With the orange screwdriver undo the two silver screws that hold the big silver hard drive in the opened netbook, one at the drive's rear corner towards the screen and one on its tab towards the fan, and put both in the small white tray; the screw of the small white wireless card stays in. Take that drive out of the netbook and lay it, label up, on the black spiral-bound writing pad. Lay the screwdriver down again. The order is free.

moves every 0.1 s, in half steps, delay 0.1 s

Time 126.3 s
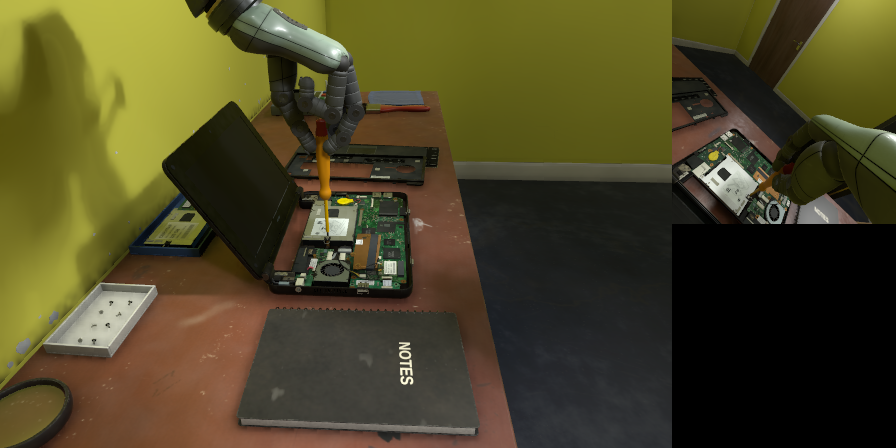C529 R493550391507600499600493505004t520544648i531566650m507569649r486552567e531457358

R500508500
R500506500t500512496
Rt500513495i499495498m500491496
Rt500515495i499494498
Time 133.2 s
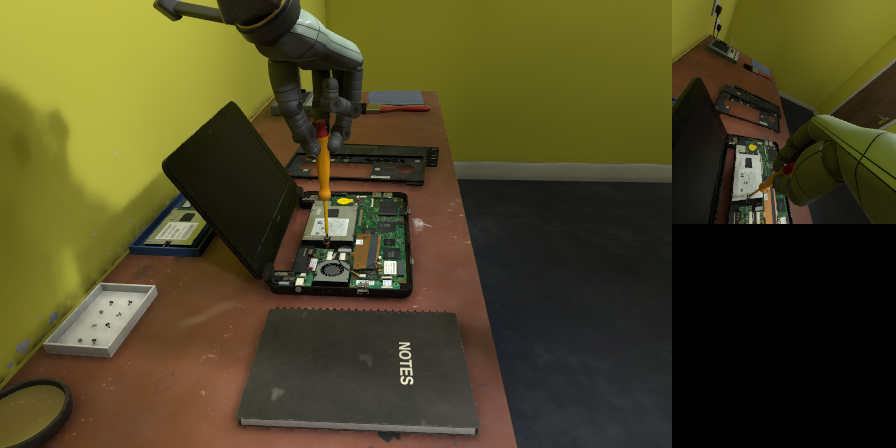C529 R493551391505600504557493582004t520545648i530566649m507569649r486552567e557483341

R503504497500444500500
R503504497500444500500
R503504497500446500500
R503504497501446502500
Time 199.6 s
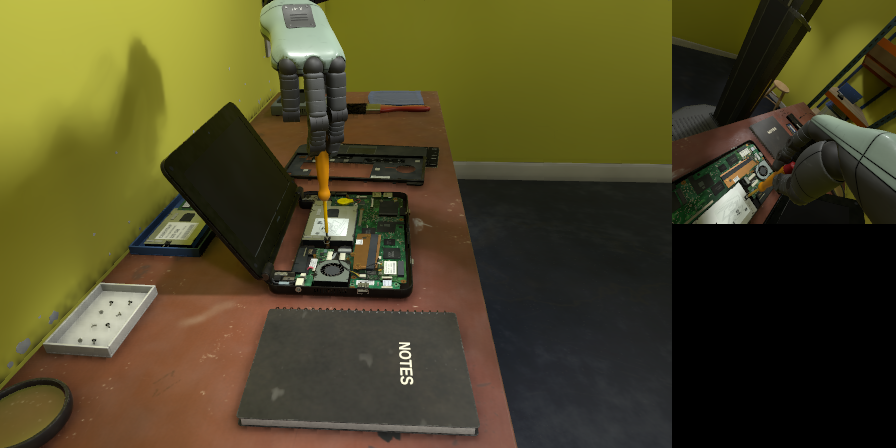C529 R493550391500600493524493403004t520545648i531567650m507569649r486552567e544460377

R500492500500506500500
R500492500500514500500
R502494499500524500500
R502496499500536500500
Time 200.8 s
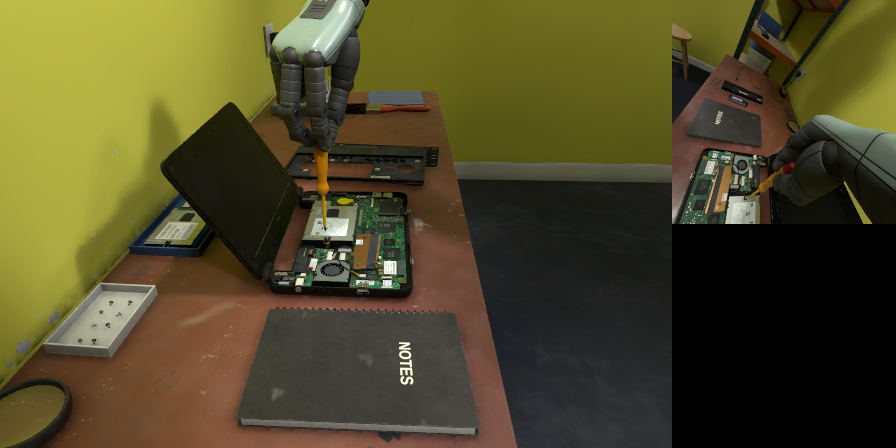C529 R494548391494600496439493421004t519545648i530566650m507569649r486552567e572485363

R501500498501558502500
R501502498502558501500
R501502498502558499500
R501500498500556500500
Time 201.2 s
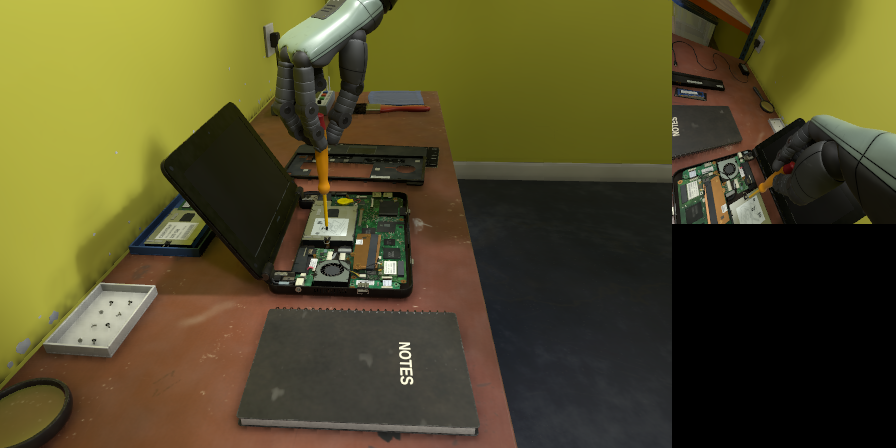C529 R494548391493600499411493456004t519545648i530566650m507569649r486552567e583492352

R502500499501556502500
R502502499502558501500
R501502498502558501500
R501502496502558499500
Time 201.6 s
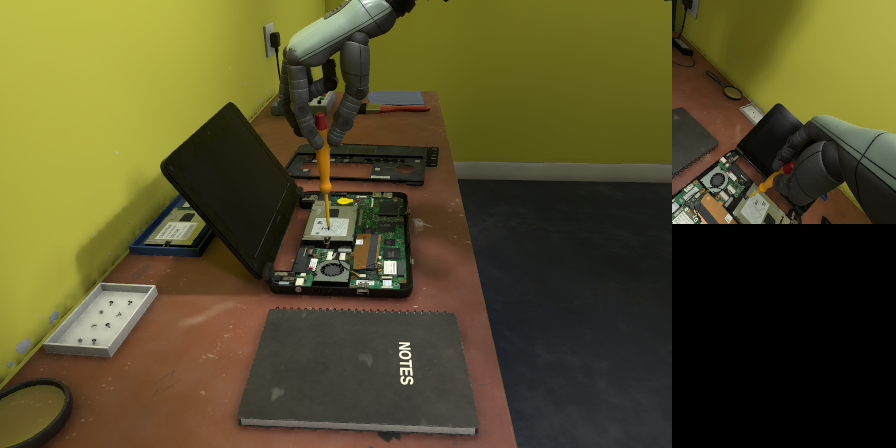C529 R495548391493600501400493498004t519545648i530566650m507569649r486552567e593495341

R499502498502554499500i498491496
R498500499502552499500
R499500498502550499500
R499502498502548499500
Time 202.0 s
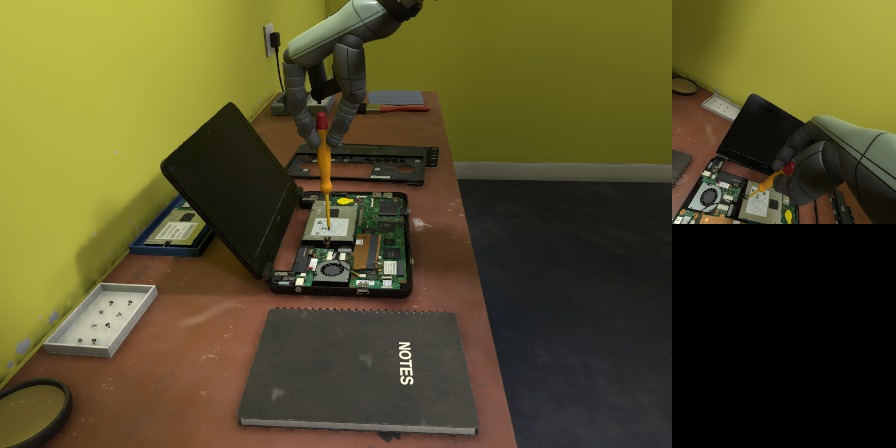C529 R495548391494600504408493539004t519545648i530566650m507569649r486552567e599497334

R499502498502548499500
R499500498502548499500
R499500498500550500500
R498500499500552500500
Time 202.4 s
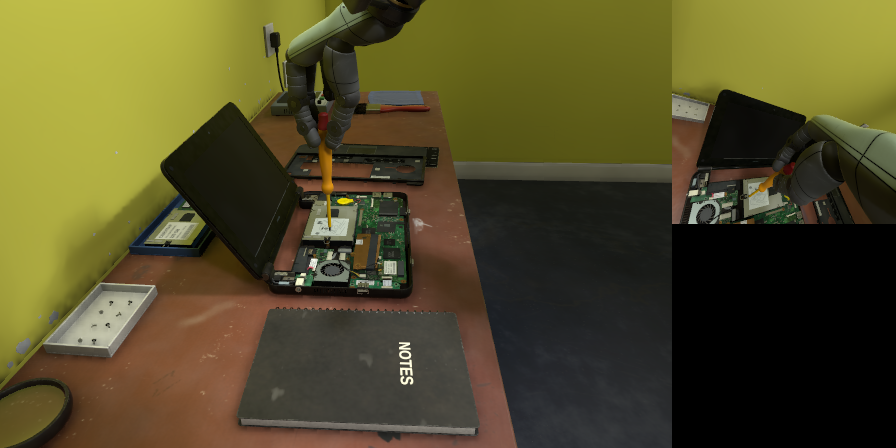C529 R495548391496600506429493570004t519545648i530566650m507569649r486552567e600497333

R498502499502554499500
R498500499502556499500
R498500499499556498500
R498500499499558498500
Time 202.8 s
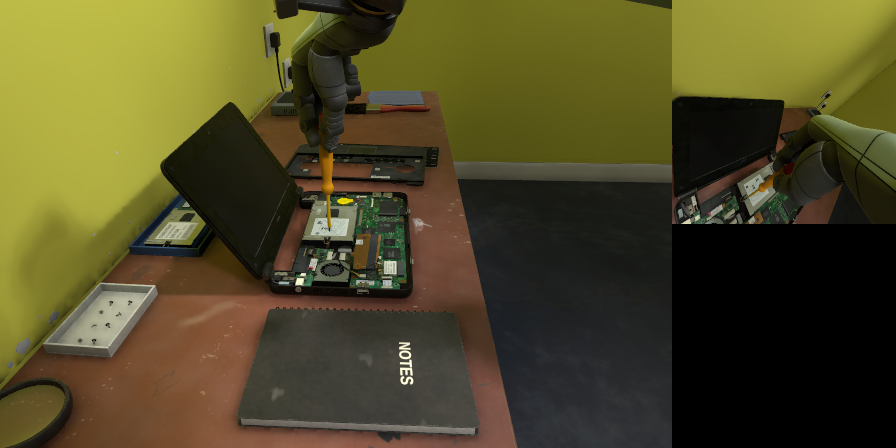C529 R495548390498600508463492593004t519545648i530566650m507569649r486552567e594496333

R498500499499558498500
R498500499499558498500
R498500499499558498500
R498500499498558499500
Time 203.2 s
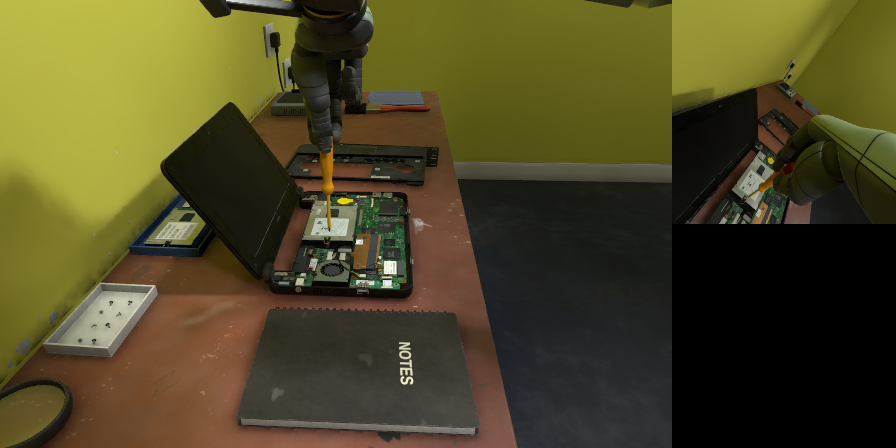C529 R494548390501600508507492599004t519545648i530566650m507569649r486552567e582494335

R498500499498558499500
R496500499498558499500
R496500501499560498500
R498500501499560498500
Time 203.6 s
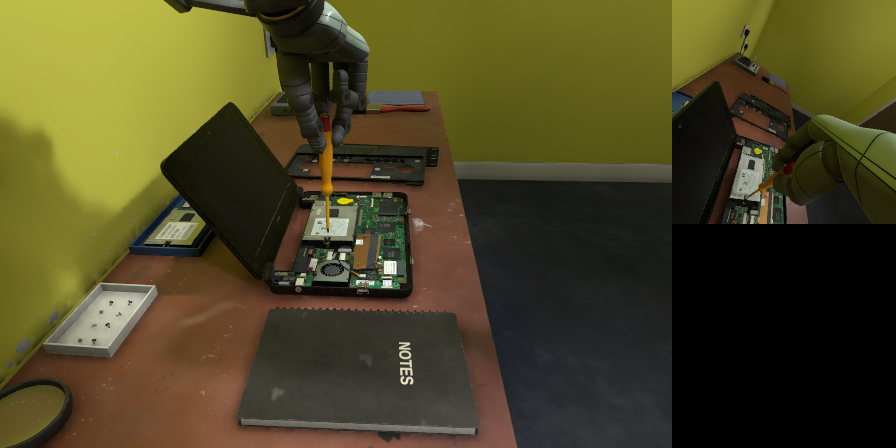C529 R494548390504600506549493587004t519545648i530566650m507569649r486552567e566488338

R498498501498558499500
R499498502498558499500
R501498502498558499500
R500498500498558499500
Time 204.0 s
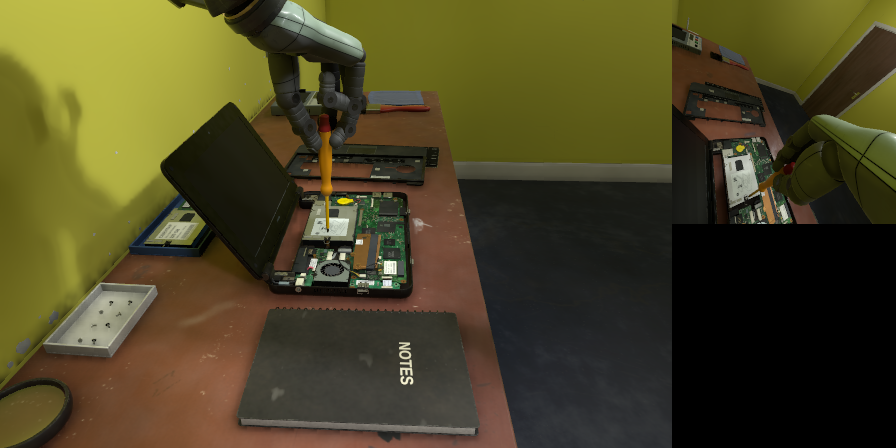C529 R494548390506600504582493557004t519545648i530566650m507569649r486552567e551479344

R499498502498558501500
R499500502498552501500
R501502502498544501500
R500502500498532501500
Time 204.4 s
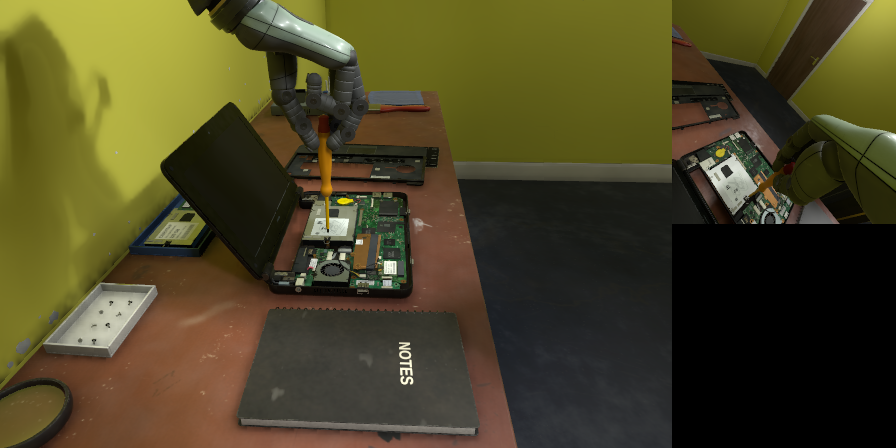C529 R493549390507600501598493519004t519545648i530566650m507569649r486552567e538468352

R498502501498520501500
R500500500498510501500
hold
R500500500
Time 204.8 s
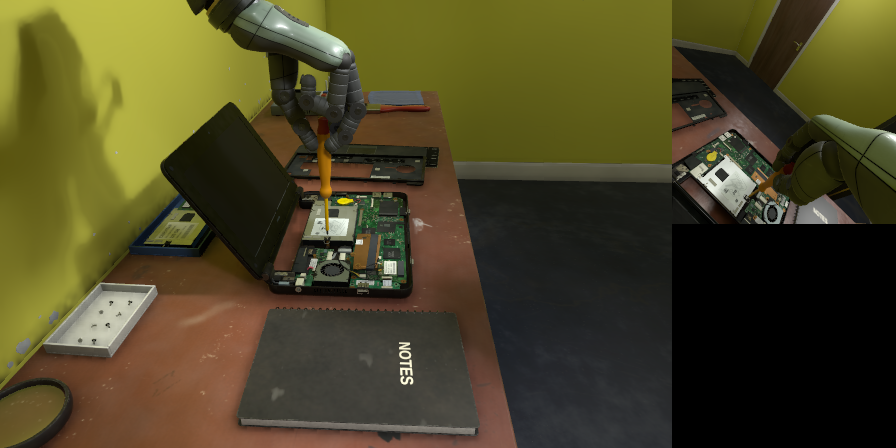C529 R493549390507600499600493505004t519545648i530566650m507569649r486552567e533461357

hold
hold
hold
R501502502t501516495
R501504504
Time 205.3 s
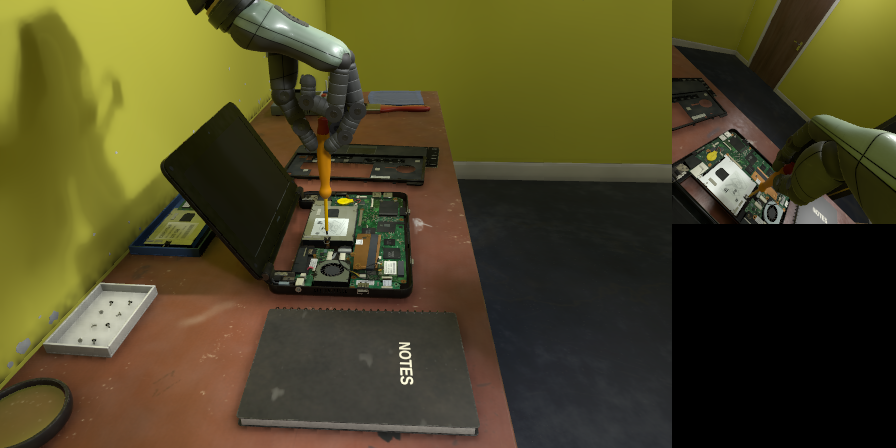C529 R493549390507600499600493506004t519545648i530566650m507569649r486552567e533461357

hold
hold
hold
R500500500
hold
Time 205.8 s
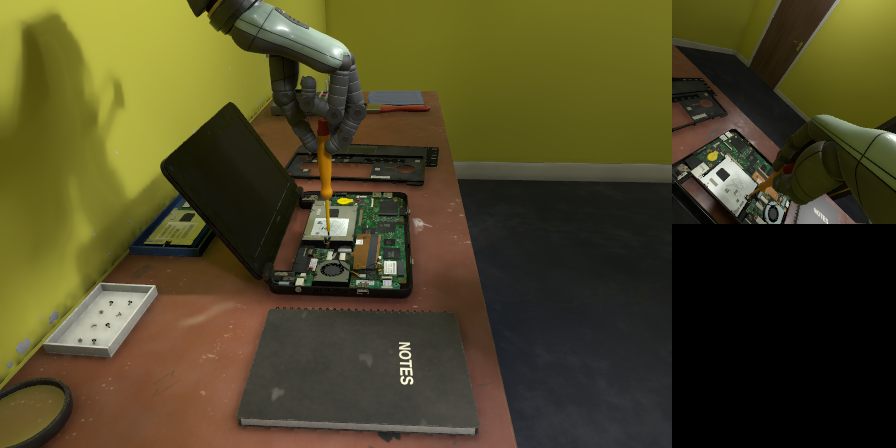C529 R493550391507600499600493506004t519545648i530566650m507569649r486552567e532460357

hold
R498500501
hold
hold
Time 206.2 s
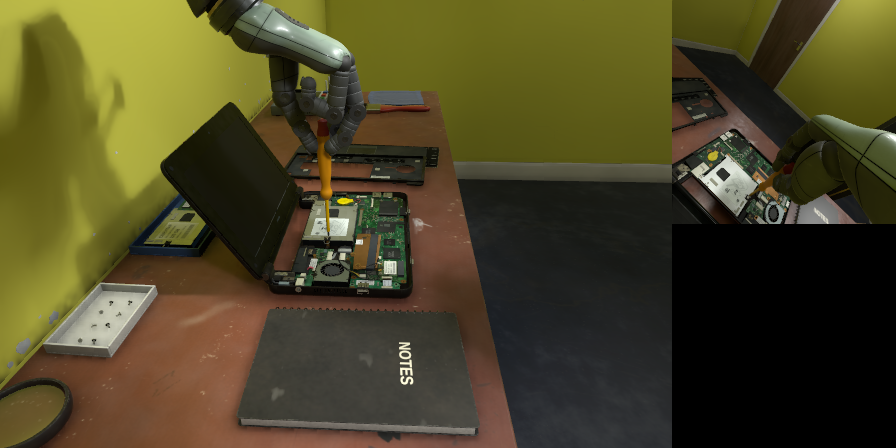C529 R493550391507600499600493506004t519545648i530566650m507569649r486552567e532459357

hold
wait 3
R498498501
hold
hold
